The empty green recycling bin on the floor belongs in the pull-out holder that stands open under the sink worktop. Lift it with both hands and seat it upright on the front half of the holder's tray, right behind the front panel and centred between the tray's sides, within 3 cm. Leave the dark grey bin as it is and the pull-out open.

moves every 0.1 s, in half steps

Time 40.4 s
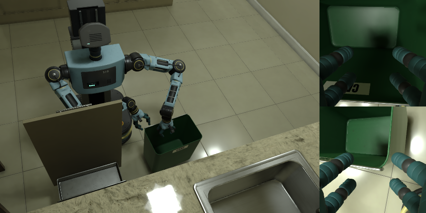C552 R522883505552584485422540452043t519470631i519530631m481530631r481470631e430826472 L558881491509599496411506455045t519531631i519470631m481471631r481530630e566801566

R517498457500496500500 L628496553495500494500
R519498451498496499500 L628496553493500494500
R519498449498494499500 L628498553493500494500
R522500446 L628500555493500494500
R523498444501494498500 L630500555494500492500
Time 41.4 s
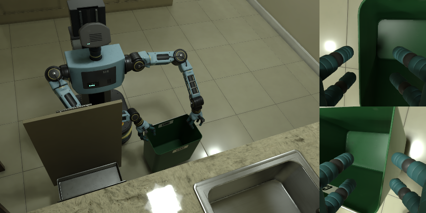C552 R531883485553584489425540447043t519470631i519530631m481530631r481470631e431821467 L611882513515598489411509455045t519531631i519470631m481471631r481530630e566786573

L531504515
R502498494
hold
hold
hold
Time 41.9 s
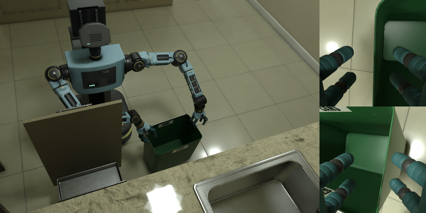C552 R533883482553584489426540446043t519470631i519530631m481530631r481470631e431820467 L617883515517598488411510455045t519531631i519470631m481471631r481530630e566788572

R499526502501498496500t500505500i500495500m500495500r500505500 L502524499503500505500t500496500i500505500m500505500r500496500
R499554502502496492500 L504552499505500510500
R499580502t500505500i500495500m500495500r500505500 L502580499t500496500i500505500
R498590501t500505500i500495500m500495500r500505500 L500590500t500496500i500505500m500505500r500496500
R498580501t500505500i500495500m500495500r500505500 L498580501t500496500i500505500m500505500r500496500
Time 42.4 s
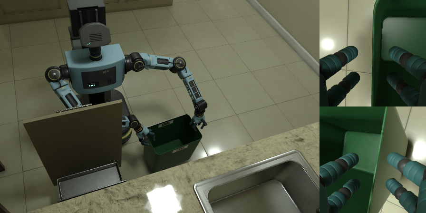C552 R533896482556583491428543445030t519477631i519524631m481524631r481476631e431824471 L617896515512599490411506455033t519525631i519476631m481476631r481526631e566799569

R498562501t500505500i500495500m500495500r500505500 L498562501500500500500t500496500i500505500
R498536501t500505500i500495500m500495500r500505500 L498536499t500496500i500505500m500504500r500496500
Rt500505500i500495500m500495500r500505500 L498518499t500496500i500505500m500504500r500496500
R499506502t500505500i500495500m500495500r500505500 Lt500496500i500505500m500504500
Rt500505500i500495500m500495500r500505500 Lt500496500i500505500m500504500r500496500
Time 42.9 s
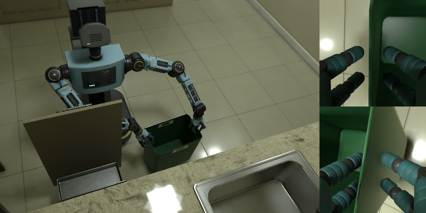C552 R533902482556582491428543445017t519484631i519518631m481517631r481482631e432827475 L617902515512599490411506455022t519520631i519482631m481482631r481521630e565806566

Rt500505500i500495500m500495500r500505500 Lt500496500i500505500m500504500
R498498499t500505500i500495500m500495500r500505500 Lt500496500i500505500m500504500r500497500
Rt500505500i500495500m500495500r500505500 Lt500496500i500505500m500504500r500496500
Rt500506500i500495500m500495500r500505500 Lt500496500i500505500m500504500
Rt500506500i500495500m500495500r500505500 Lt500496500i500505500m500504500r500497500
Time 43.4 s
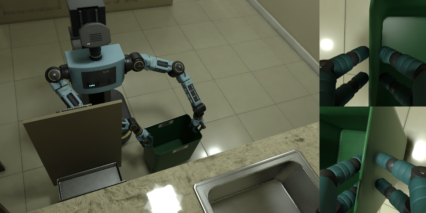C552 R533902482556582491428543445002t519492632i519511631m481510631r481490631e432827475 L617902515512599490411506455008t519513631i519490631m481488631r481516630e565806566

Rt500501500i500497500m500495500r500505500 Lt500496500i500505500m500504500r500497500
Rt500502499i500498499m500499499r500501499 Lt500496500i500505500m500499500r500497500
Rt500510495i500487494m500487494r500512494 Lt500496500i500504500r500497500
Rt500518491i500476487m500477487r500523487 Lt500496501i500500499r500497501
Rt500522487i500469480m500470480r500530480 Lt500501500i500499499r500497500
Rm500471481r500529481 Lr500496500
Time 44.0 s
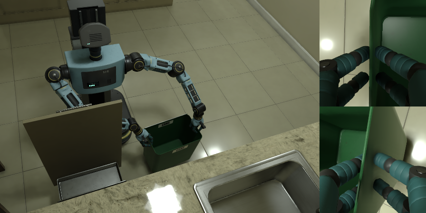C552 R533902482556583491428542445000t519494631i519508631m481507630r481493631e432827475 L617902515512599490411506455002t519510632i519492631m481487631r481511631e565806566

Rm500472482 Lr500495500
Ri500471482
Lt500495499i500506498m500506498r500494498
Lt500487494i500518491m500518492r500483491
Lt500481490i500527483m500528484r500474483
R499496502 Lt500482490i500529481m500525485r500473482
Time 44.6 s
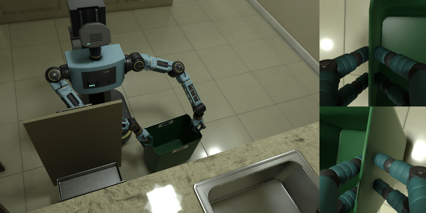C552 R533902482556583491428542445000t519494631i519508630m481507630r481493631e433827475 L617902515512599490411506455000t519507630i519494630m481494629r481507630e565806566

hold
Lm500522486
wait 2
R500492500 L498492501
R500486500e501492498 L498486501e501492498
R498476499e501480498 L498476501e501482498
R498466501e500468500 L498464499e499472496
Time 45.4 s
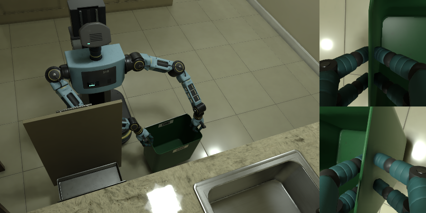C552 R533901482555583491428542445000t519494631i519508630m481507630r481493631e433826475 L617901515512599490411506455000t519507630i519494630m481494629r481507630e565804566

R498454501e499458502 L498454499e499460496
R498442501e499448498 L498442499e501450498
R498432501502500499500e498444493 L498432501e501440502
R498428501e496442493 L498428501e501438502
R498430501e497442495 L498430501e501440502
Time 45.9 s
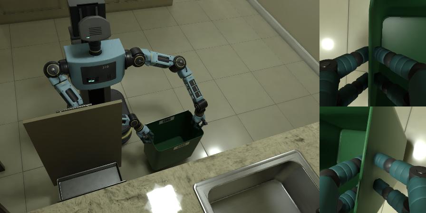C552 R533890482556583491428543445000t519494631i519508630m481507630r481493631e432816474 L617890515512599490411506455000t519507630i519494630m481494629r481507630e565793567

R500436500e499442498 L498436501e500444500
R500442500e502446501 L499442502e501448498
R500444500e500448500 L499442502e501450498
R498444501e500448500 L498444499e501450498
R498444501e499448502 L498444501e499452498
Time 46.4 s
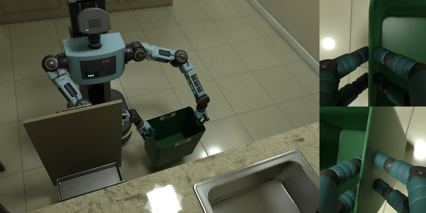C552 R533878482555583491428543445000t519494631i519508630m481507630r481493631e432805474 L617878515512599490411506455000t519507630i519494630m481494629r481507630e565782567

R498442501e499446502 L498442501e499450498
R498440501e500444500 L498440501e499446498
R498442501e500444500 L498440499e501446498
R498440501e501444498 L498438499i500529481m500523486r500475484e501446498
R498442501e500446500 L498442501e501450498
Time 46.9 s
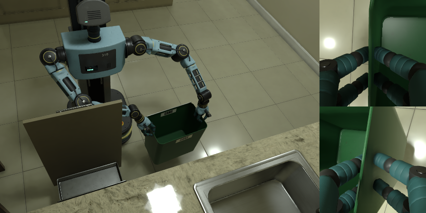C552 R533867482555583491428543445000t519494631i519508630m481507630r481493631e432793474 L617867515512599490411506455000t519507630i519494630m481494629r481507630e565771567

R499440502e500446500 L498440501e500448500
R498444499e501448502 L498444501e499450498
R498444499e501446502 L498442501e499450498
R498442501e502444501 L498440501e499448498
R498442501e502444501 L498440501e499448498
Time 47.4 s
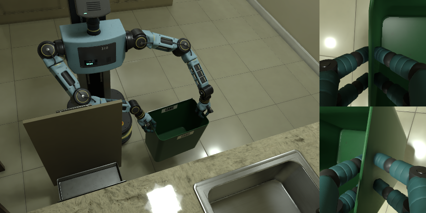C552 R533856482555583491428543445000t519494631i519508630m481507630r481493631e432782474 L617856515512599490411506455000t519507630i519494630m481494629r481507630e565760567

R498440501e500444500 L498440501e499448498
R498440501e500444500 L498440499e499446498
R498440501e502444501 L498440501e499448498
R498442501e502444501 L498440501e499448498
R498444501e501446502 L498444501e499450496
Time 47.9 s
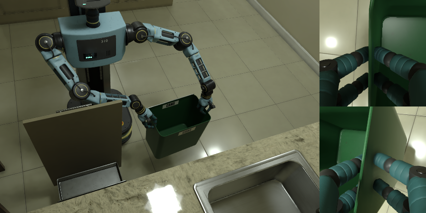C552 R533844482555583491428543445000t519494631i519508630m481507630r481493631e432770474 L617845515512599490411506455000t519507630i519494630m481494629r481507630e565748567

R498452501e502448507 L498452501e498456493
R498462501e502458507 L498462499e498466493
R498474501e504474507 L498474501
Re501488502
hold
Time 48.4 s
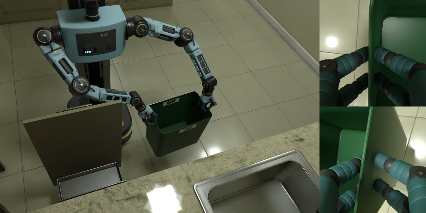C552 R533838482555583491428542445000t519494631i519508630m481507630r481493631e432763475 L617838515512599490411506455000t519507630i519494630m481494629r481507630e565741566

Li500529480r500475485
hold
hold
R499460502 L499460502
R501422502 L502426501
R507386498500500500500 L507396496497500503500
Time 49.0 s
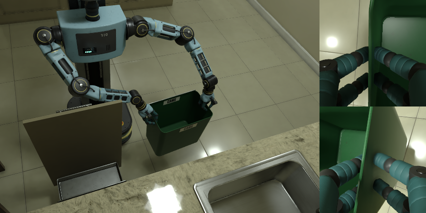C552 R533833482555583491428543445000t519494631i519508630m481507630r481493631e432761473 L618834515512599490411506455000t519507630i519494630m481494629r481507630e566738567

R513370491499500502500 L512386489496502505500
R513366477496500505500 L515388471495502509500
R511368462496502507500 L512396452495504511500
R503374442496504507500 L504408430495504511500
R493380427497504510500m500473483r500529480 L495416413495506511500
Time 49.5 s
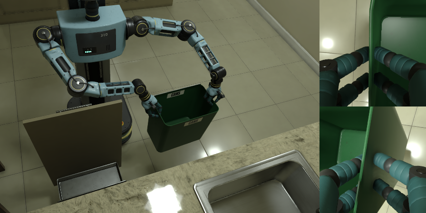C552 R536808476552585488426538445000t519494631i519508630m481507630r481493631e433750465 L620813508506599487410500456000t519507630i519494630m481494629r481507630e567731568

R479390415497504510500 L482426399494506513500
R469398407497504510500 L472434391494506513500
R460406403496506507500 L463442387494506513500
R452412400496506507500 L453446384495506511500
R442420399496504507500 L443450383495504511500
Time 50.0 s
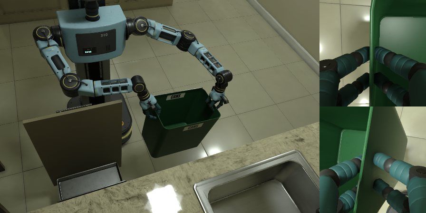C552 R530788457545588484421531447000t519494631i519508630m481507630r481493631e429739456 L615800486496599483409489460000t519507630i519494630m481494629r481507630e567739553

R434426399498504508500 L436454385495504509500
R425434401498504506500 L427458388495504509500
R418440405498504506500 L419462394495504509500
R410448411 L411466400496504507500
R402454415499502504500 L403468406496504507500
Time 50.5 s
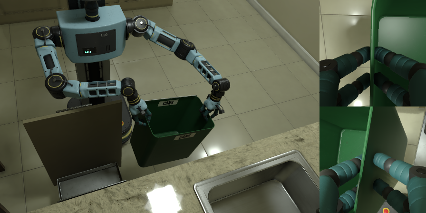C552 R515776437540590481418526449000t519494631i519508630m481507630r481493631e416733448 L601793463489598481409482463000t519507630i519494630m481494629r481507630e565741538

R394460422499502502500 L393470416496504505500
R386466428 L384474426496502505500
R377472436 L379476437496502505500
R373478443 L373478443
R369484449501500498500 L371480449497502503500t500484491i500529479m500523485r500476485
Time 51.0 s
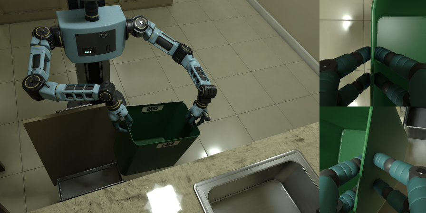C552 R493770422539590480417525449000t519494631i519508630m481507630r481493631e395731442 L578788447486597479409479465000t519507630i519494630m481494629r481507630e562743531

R366490452 L368482452
R366496452503500497500 L370484453
R366500452504500495500 L369484455
R368502452 L369486455500500500500
R368504452504500495500 L370484453e461514441
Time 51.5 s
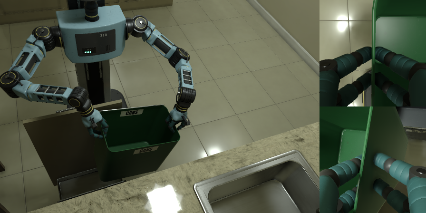C552 R466769412541589481418527450000t519494631i519508630m481507630r481493631e371731445 L552785437485597479409478465000t519507630i519494630m481494628r481507630e558746524

R368506452504500493500 L370482453501502498500e455512434
R368508452505500491500 L372480454501502496500
R368508452503500490500 L372480454
R368510452503500490500 L372480454502500494500
R368510452503500490500 L372478454502500494500
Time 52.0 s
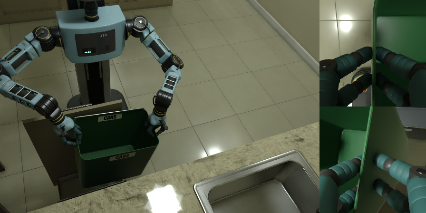C552 R442771403545588482419531450000t519494631i519508630m481507630r481493631e351731455 L528783427487597480408481465000t519507630i519494630m481494628r481507630e548747511

R368512452505500489500 L372476454500502494500
R370512453505500489500 L374476454500502494500
R376514455506500487500 L375476457502502492500
R387516460504500487500 L387476460503500490500
R404520465504500487500 L403476467503500490500
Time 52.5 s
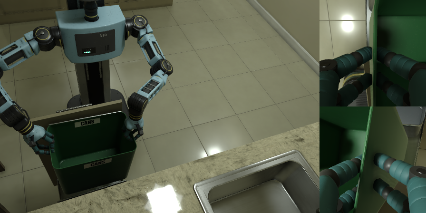C552 R413774391552584485422540451000t519494631i519508631m481507630r481493630e341730463 L500778417493598483407488465000t519507630i519494630m481494628r481507630e533742496

R435514479 L435480479
R467506490502500494500
hold
L499496502
hold
